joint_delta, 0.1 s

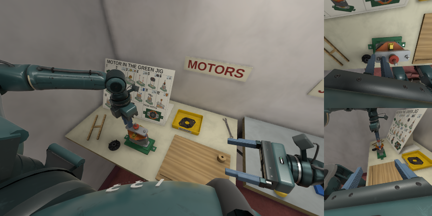R joints 52 69 -75 124 -40 35 -81, 340 -85 199, 1 95 -31, 100 -1 0, 92. L joints 100 73 -113 123 85 -77 -147, 357 308 132, -1 0 -100, -30 -95 1, 17. Torso joints 444. Base. Head 24 44. Camera 104 33 556, 66 29 -69, 41 -91 0

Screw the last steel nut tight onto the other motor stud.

R499500500500500500499500 L509501489501500506765500 E500500
